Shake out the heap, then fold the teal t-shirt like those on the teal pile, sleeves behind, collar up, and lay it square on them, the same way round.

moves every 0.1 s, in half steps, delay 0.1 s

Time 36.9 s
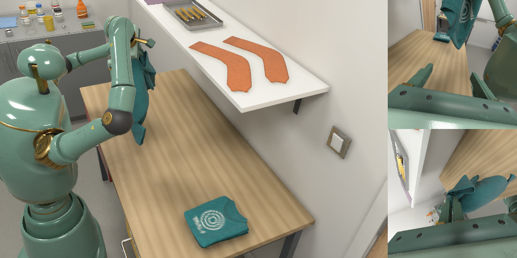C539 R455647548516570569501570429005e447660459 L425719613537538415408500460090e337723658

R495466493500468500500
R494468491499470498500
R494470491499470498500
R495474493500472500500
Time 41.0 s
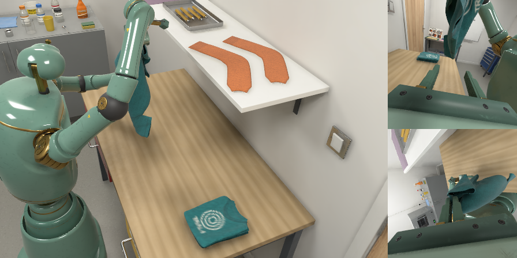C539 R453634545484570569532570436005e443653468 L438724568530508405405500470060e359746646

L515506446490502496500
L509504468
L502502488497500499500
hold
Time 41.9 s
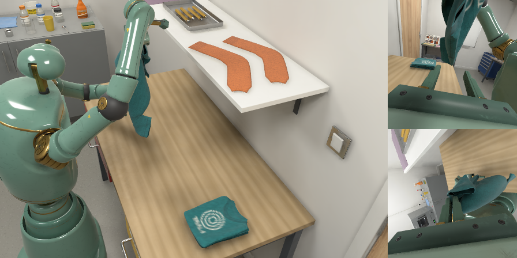C539 R453634545484570569532570436005e443653468 L441726557528500404404500472055e365753638

L523498424e550502473
L520500432
L515498442
L514498449500500500495
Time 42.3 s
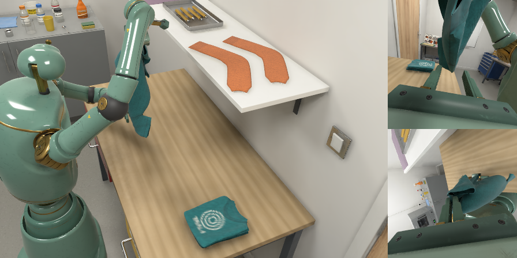C539 R453634545484570569532570436005e443653468 L445726543527500404404500473050e374753633

L512498456
L511500463
L506498478
hold
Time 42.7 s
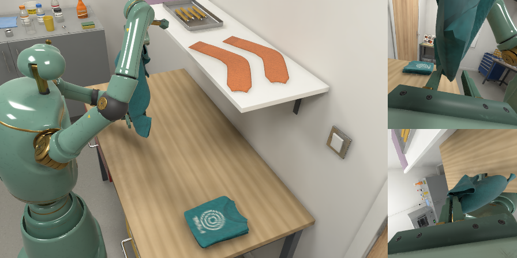C539 R453634545484570569532570436005e443653468 L448726533527500404404500473045e380754628

hold
L498500501500500500485
hold
hold
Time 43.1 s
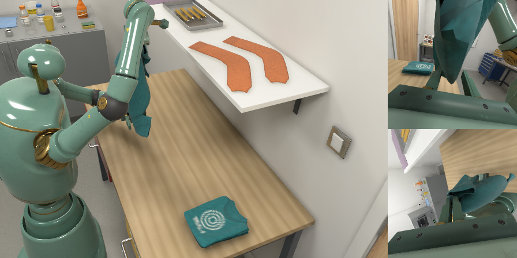C539 R453634545484570569532570436005e443653468 L448726532527500404404500473033e381754627

hold
L498498501500500500490
L498498501500500500490
L500498500500500500494
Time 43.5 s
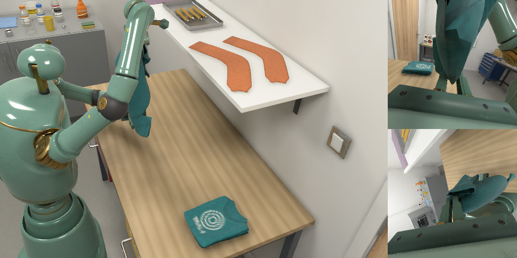C539 R453634545484570569532570436005e443653468 L448726532527500404404500473020e381754627

hold
hold
L497500499500500500493
L497500499500500500493
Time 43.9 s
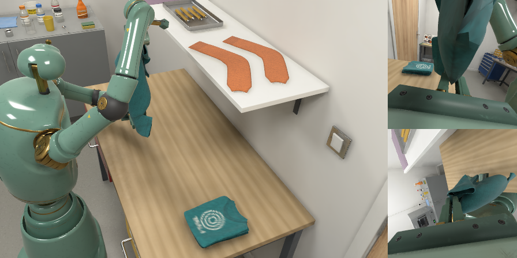C539 R453634545484570569532570436005e443653468 L448725532527500404404500473014e381753627

L498500501500500500495
hold
hold
hold
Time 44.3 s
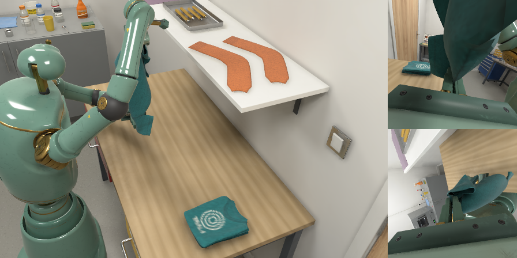C539 R453634545484570569532570436005e443653468 L448726533527500404404500473002e380754627

hold
hold
L497498499
hold
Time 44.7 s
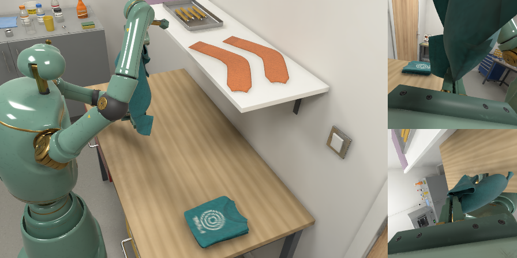C539 R453634545484570569532570436005e443653468 L448726533527500404404500473002e380754627

hold
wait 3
R501506491 L495492515506496500500
R506514483 L489486531513492499500
R509520475500498500500 L483482544517490500500
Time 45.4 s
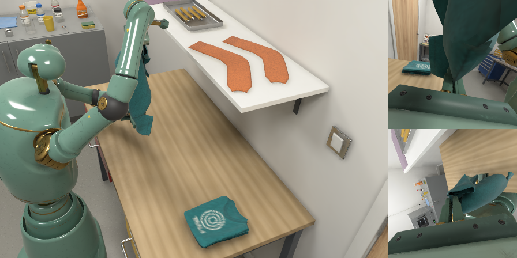C539 R453634545484570569532570436005e443654467 L447725534528501404404500472002e380753629

R510524472 L482480551517490500500
R511528469 L478476558521488498500
R514532464 L477474566523486499500
R516536459 L476470574528484499500
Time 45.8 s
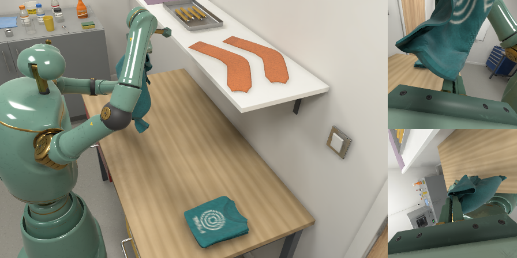C539 R456640539483570569533570437005e447659461 L444721544536513408407505464002e375743640

R517540456 L475466577530482499500
R515548462 L479458569530482499500
R511554468 L485450558530482499500
R510558472 L489446552532480498500
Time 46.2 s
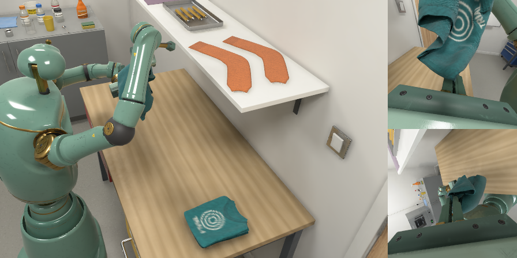C539 R459648531484570569533570437005e450666451 L440714560548530417412514454002e366727652

R510558472 L488446550532480498500
R510558472 L488444550530480501500
R510558472 L488444550530480501500
R510558472 L489444552532480498500
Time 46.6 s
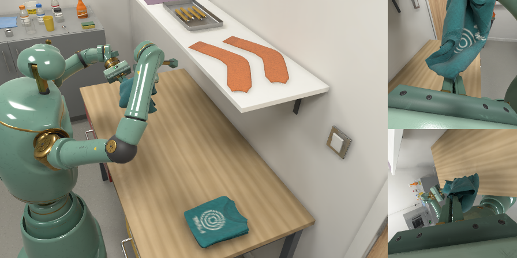C539 R462661525484570569533570437005e452676442 L437703571559546434419526447002e363710656

R509560475 L490442549532482498500
R503562486 L498432531532480500500
R498564501 L509424511532480500500
R494562507 L513422501532480498500
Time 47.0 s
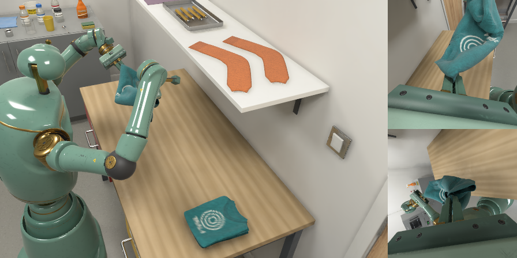C539 R464673521483570569533570437005e451685434 L436690581567558454427539444002e362695655

R495560509 L513426499530480499500
R494554507 L509430501527482498500
R494550507 L509434501527484498500
R494546507 L509438501525484498500
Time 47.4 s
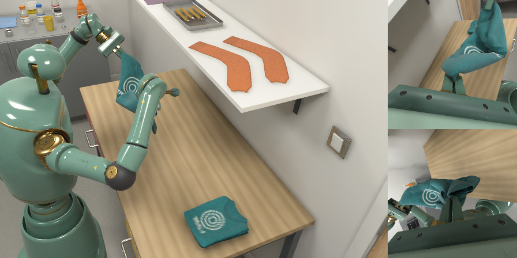C539 R463686522483570569533570437005e451692431 L439675581572565477435552444002e368676647

R496544506 L509444501523484497500
R495540504 L507448501519486499500
R495534504 L504454500517490500500
R495530504 L504458500516490498500
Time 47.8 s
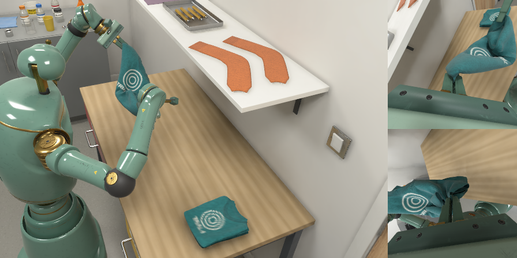C539 R462696524483570569533570437005e451697428 L441663581574567496442561447002e370663638

R497526503 L504464500514492497500
R497516503 L502478499508494499500
hold
L498498501
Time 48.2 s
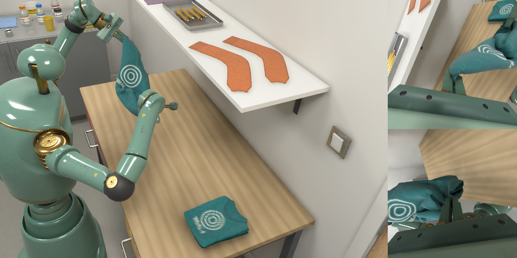C539 R462701525483570569533570437005e450699427 L442656582574567506445566449002e370656632

hold
R499498498
hold
hold
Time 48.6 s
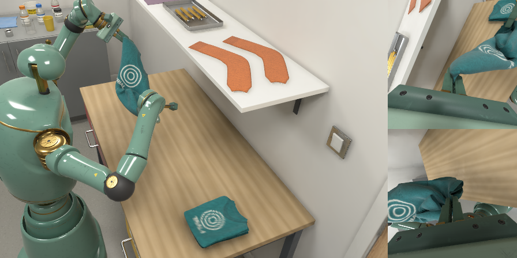C539 R462701525483570569533570437005e450699427 L442656582574567507445566449002e370656632

hold
hold
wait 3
R498500501500500500525
hold
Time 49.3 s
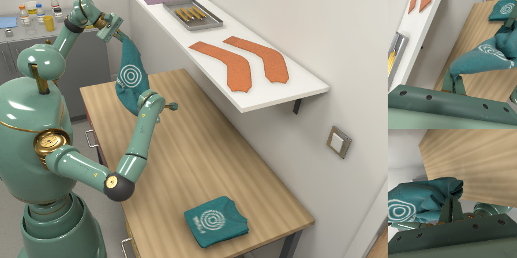C539 R462701525483570569533570437005e450699427 L442656582574567506445566449002e370656632

hold
hold
R499498498500500500530
hold
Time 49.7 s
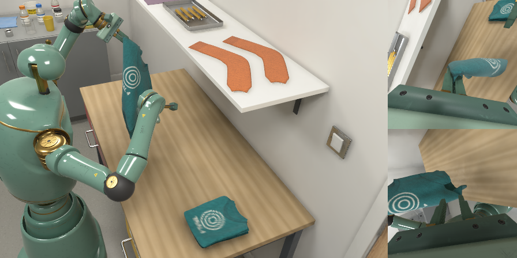C539 R462701525483570569533570437030e450699427 L442656582574567506445566449002e370656632

hold
hold
hold
R501500493499506507500
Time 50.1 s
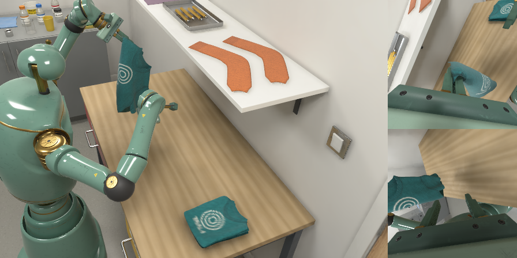C539 R462701525483570569533570436060e450699427 L442656582574567506445566449002e370656632

R504500483497512519505
R507498474494520528500
R507498469493524535500
R508498467491526541500
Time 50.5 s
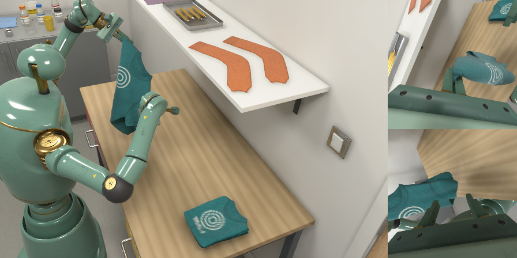C539 R463701522481570569519572433065e449700425 L442656582574567506445566449002e370656632

R509498464490528545504 L498496501
R513498462491532547500 L501464497
R512498461489534548500 L503422492
R511496457490534549500 L501396487
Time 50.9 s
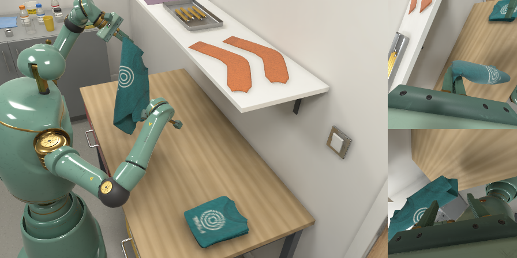C539 R465701514474567570482568429069e446701422 L442654582574567506445566449002e370655631

R512496456490534549505 L502400488501500497500
R513498462490530545500 L507492495
R511498468491526541500 L512612504
R508498473492524538500 L515678511
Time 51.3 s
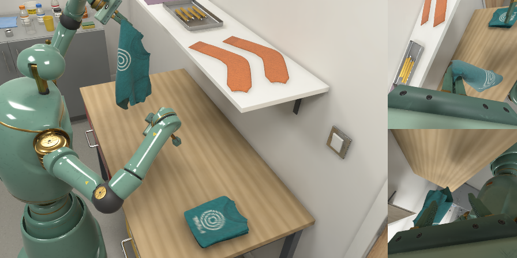C539 R468701505468561573444550434074e443702418 L443639579574567507445566449002e370648622

R512498471490526539500 L507626508
R510496466491528541504 L499532498
R509496464494526537500 L491420493
R507498474495522530500 L485338491
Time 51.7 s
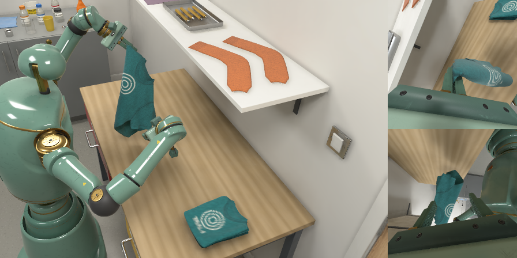C539 R470700499465556575421526444078e440703415 L445663581575566506445567449002e372659633

R507498480493518526500 L484346493
R505498481494514522500 L497490499
R507498484495514519500 L512632508e515564568
R508498493498510516503 L514664514e521580573
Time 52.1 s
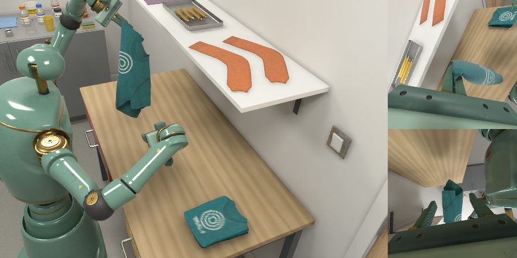C539 R472700493465552578411507455078e438703413 L443642579574567507445566449002e370649624

R503498497499506509500 L504592505e511544537
L493486494
L487382490
L484320492
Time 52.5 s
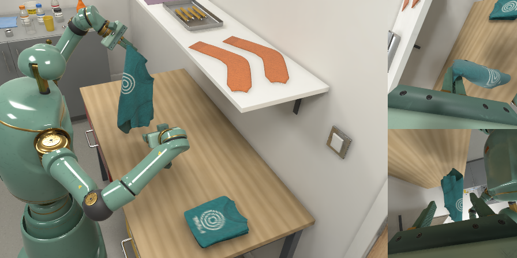C539 R473700492465550579408500460081e437704412 L445661581575566506445567449002e372658633

L490398496
L503554501
L515664511
L509618507
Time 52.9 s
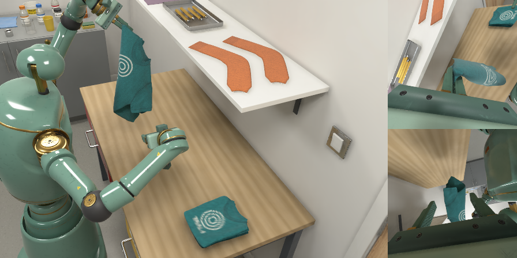C539 R472700492465550580408500460081e437703412 L443645579575566507445567449002e370651626

L498510490
L489438479
L489428479
L496452491
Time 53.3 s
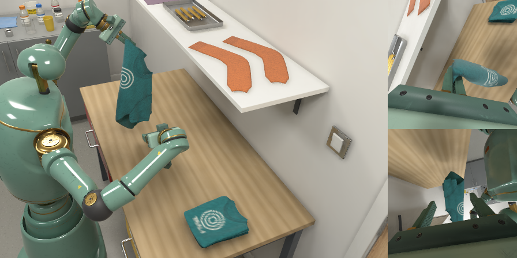C539 R473700492465550579409500460081e437703412 L444655578574567506445566449002e371654629

L499480498
hold
L497498499
hold
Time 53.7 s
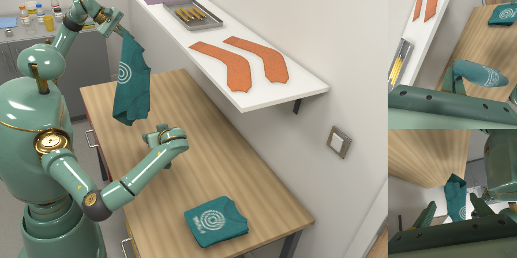C539 R473700492465550579409500460081e437703412 L444649577574566507445567449002e371651626

hold
hold
hold
hold
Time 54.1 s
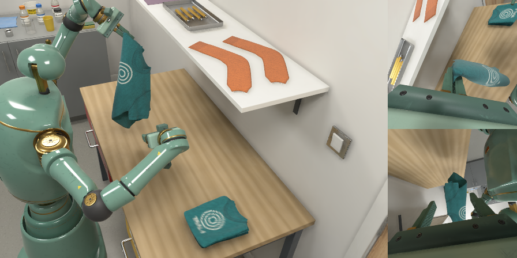C539 R473700492465550579409500460081e437703412 L444649577575566507445567449002e371651626

hold
hold
hold
hold
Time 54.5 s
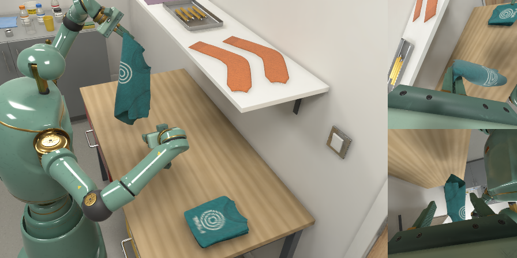C539 R473700492465550579409500460081e437703412 L444649577575566507445567449002e371651626

hold
hold
hold
hold
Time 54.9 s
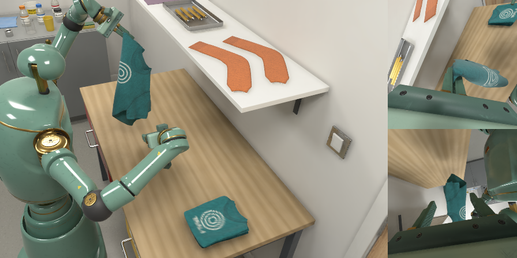C539 R473700492465550579409500460081e437703412 L444649577575566507445567449002e371651626

hold
hold
hold
hold
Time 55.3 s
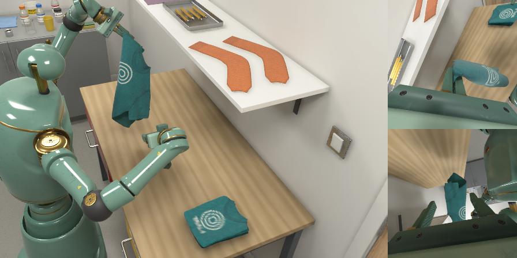C539 R473700492465550579409500460081e437703412 L444649577575566507445567449002e371651626

hold
hold
hold
hold
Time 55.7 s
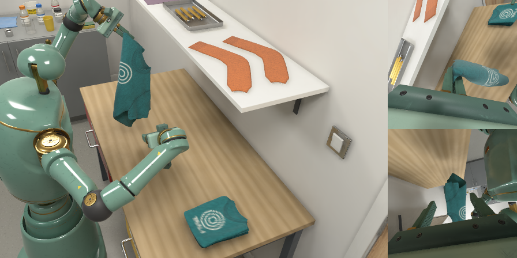C539 R473700492465550579409500460081e437703412 L444649577575566507445567449002e371651626

hold
hold
hold
hold
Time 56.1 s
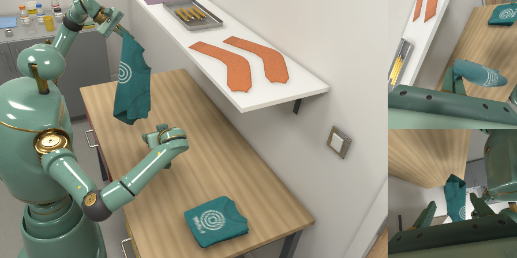C539 R473700492465550579409500460081e437703412 L444649577575566507445567449002e371651626

hold
hold
hold
hold
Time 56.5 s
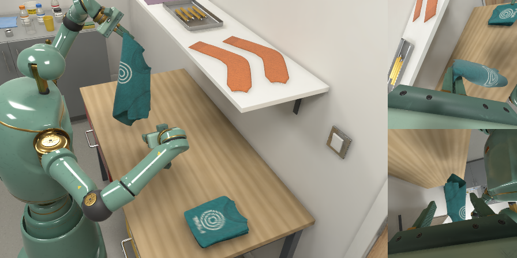C539 R473700492465550579409500460081e437703412 L444649577575566507445567449002e371651626

hold
hold
hold
hold
